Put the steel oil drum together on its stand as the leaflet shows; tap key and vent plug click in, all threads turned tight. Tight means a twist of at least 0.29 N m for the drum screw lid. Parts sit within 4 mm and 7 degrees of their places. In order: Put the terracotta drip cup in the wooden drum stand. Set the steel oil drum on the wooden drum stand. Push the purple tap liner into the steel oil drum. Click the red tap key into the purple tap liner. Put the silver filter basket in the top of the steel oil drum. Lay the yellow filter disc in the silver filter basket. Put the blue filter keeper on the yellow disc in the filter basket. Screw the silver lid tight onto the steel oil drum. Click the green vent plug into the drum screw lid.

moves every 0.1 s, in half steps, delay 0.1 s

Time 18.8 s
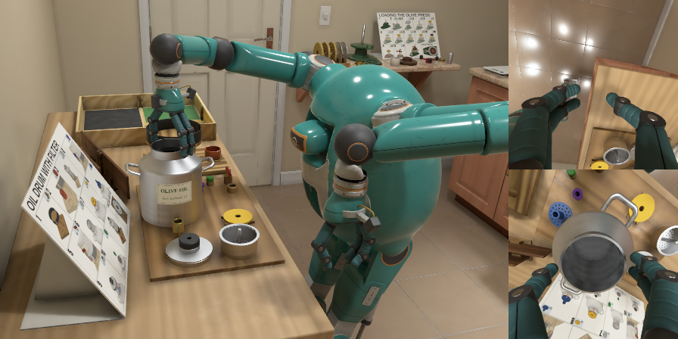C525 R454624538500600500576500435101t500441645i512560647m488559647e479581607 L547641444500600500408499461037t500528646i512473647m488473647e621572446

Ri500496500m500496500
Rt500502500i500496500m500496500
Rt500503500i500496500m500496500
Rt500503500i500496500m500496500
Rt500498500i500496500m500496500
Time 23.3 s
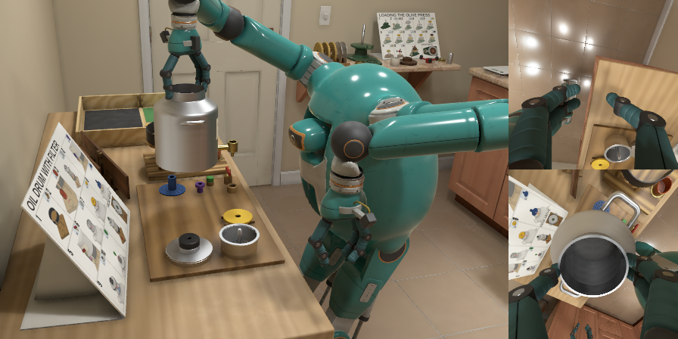C525 R463590547500600500564500577087t500447645i512551647m488551647e486560612 L546641448500600500408500461037t500528646i512473647m488473647e620572450

B499476500
B499473501
B499471501
R500496502 B499468500
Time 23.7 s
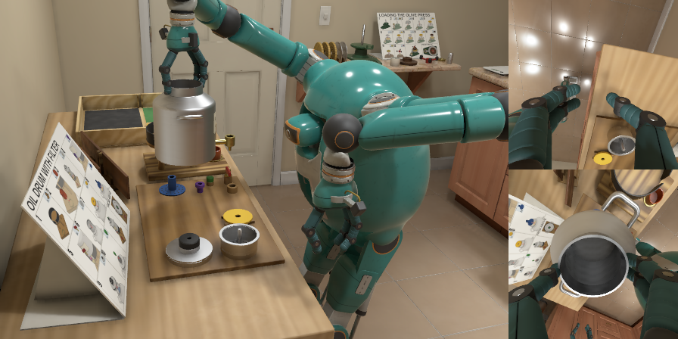C525 R461590558500600500564500577087t500447645i512551647m488551647e484560622 L544641459500600500408500461037t500528646i512473647m488473647e618572460

B499466500
B499464500
B499463500
B499463500
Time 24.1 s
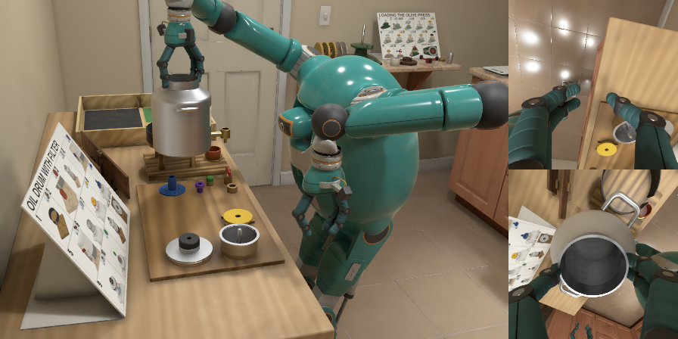C525 R457590572500600500564500577087t500447645i512551647m488551647e480560636 L540641474500600500408500461037t500528646i512473647m488473647e615572474

B499463501
B499462501
B499462500
B499463500
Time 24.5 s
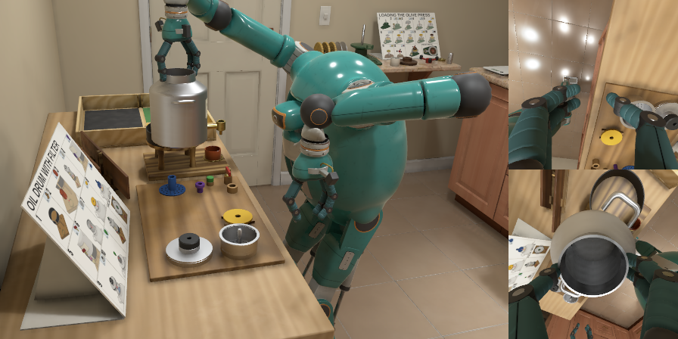C525 R453590588500600500563500577087t500447645i512551647m488551647e476560652 L536641490500600500408500461037t500528646i512473647m488473647e611572490

B499464500
B499466500
B499468500
B499471501
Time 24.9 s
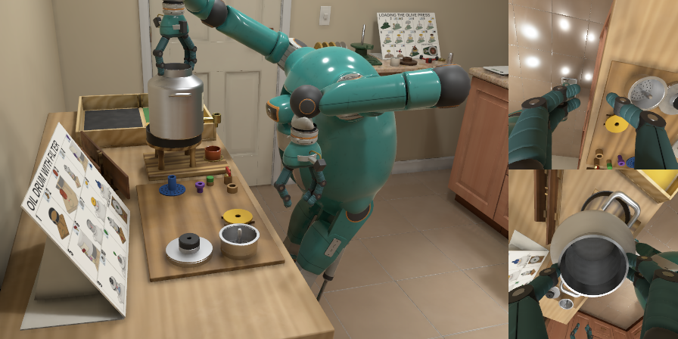C525 R449590604500600500563500577087t500447645i512551647m488551647e472560668 L532641505500600500408499461037t500528646i512473647m488473647e607572506

B500473501
B500476500
B499479500
B499483500
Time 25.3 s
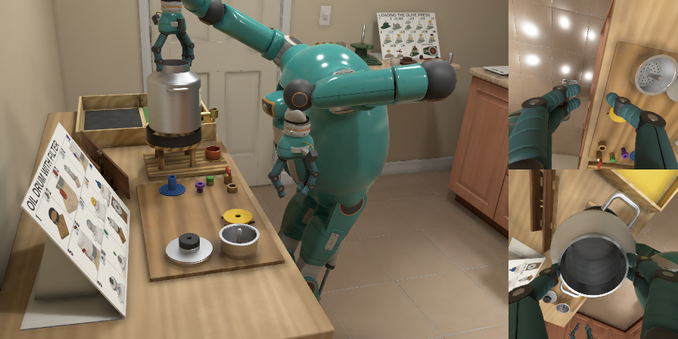C525 R446590615500600500563500577087t500447645i512551647m488551647e469560681 L529641517500600500408500461037t500528646i512473647m488473647e604572520

B500486500
B500490500
B500494500
hold
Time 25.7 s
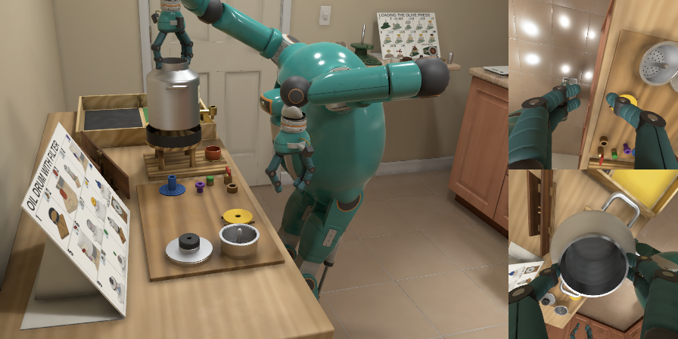C525 R445590620500600500563500577087t500447645i512551647m488551647e468560685 L528641521500600500408499461037t500528646i512473647m488473647e603572524

hold
hold
R502502500
R502510500502500502500
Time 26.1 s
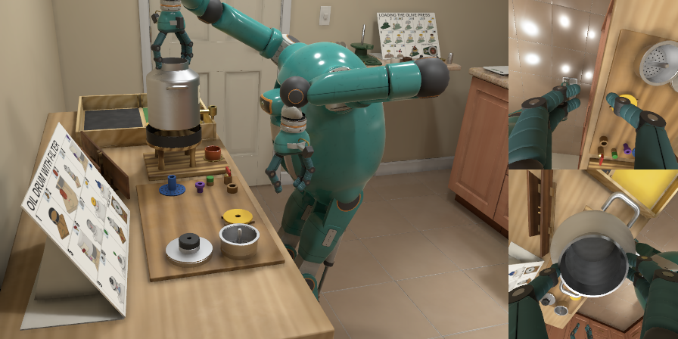C525 R445590620500600500563500577087t500447645i512551647m488551647e467560686 L528641521500600500408499461037t500528646i512473647m488473647e602572524

R502516500
R502518498
R502520500
R502520502
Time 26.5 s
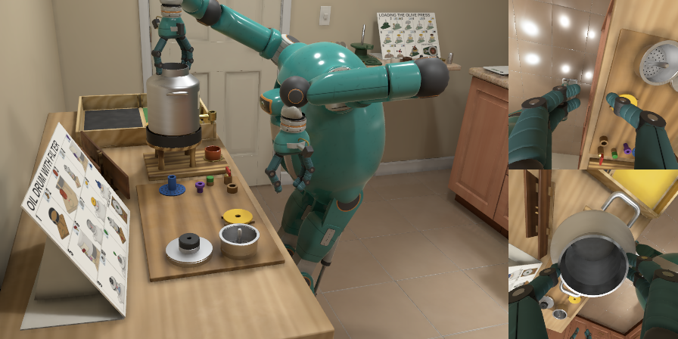C525 R445595619499600501563500577087t500447645i512551647m488551647e466561686 L528641521500600500408500461037t500528646i512473647m488473647e602572524

R500520502
R500520500
R500520500
R500520500
